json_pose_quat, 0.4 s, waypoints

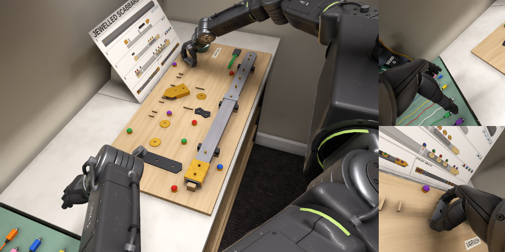R 602 -533 31, 0 0 -100, 85 -53 0, 48, tips 13 8 104, 20 68 105, 5 68 105, -8 34 54, -18 33 49. L 502 237 184, 0 0 -100, -100 0 0, 81, tips 13 10 103, 18 -89 104, 3 -90 105, -11 -90 102, -24 -88 86. Base. Camera 184 463 744, 28 -64 -71, -93 -37 -3
{"right": {"position": [0.602, -0.533, 0.031], "rotation": [0.001, -0.874, -0.486, 0.000], "gripper": 0.048, "thumb": [0.013, 0.008, 0.104], "index": [0.020, 0.068, 0.105], "middle": [0.005, 0.068, 0.105], "ring": [-0.008, 0.034, 0.054], "little": [-0.018, 0.033, 0.049]}, "left": {"position": [0.502, 0.237, 0.184], "rotation": [0.000, 0.707, -0.707, -0.001], "gripper": 0.081, "thumb": [0.013, 0.010, 0.103], "index": [0.018, -0.089, 0.104], "middle": [0.003, -0.090, 0.105], "ring": [-0.011, -0.090, 0.102], "little": [-0.024, -0.088, 0.086]}, "base": [0.000, 0.000, 0.000]}

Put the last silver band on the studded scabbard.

{"right": {"position": [0.602, -0.532, 0.048], "rotation": [0.000, -0.872, -0.489, 0.001], "gripper": 0.033, "thumb": [0.014, 0.026, 0.102], "index": [0.020, 0.059, 0.104], "middle": [0.005, 0.058, 0.103], "ring": [-0.008, 0.034, 0.051], "little": [-0.017, 0.033, 0.046]}, "left": {"rotation": [0.000, 0.707, -0.707, 0.000]}, "base": [0.000, 0.001, 0.000]}
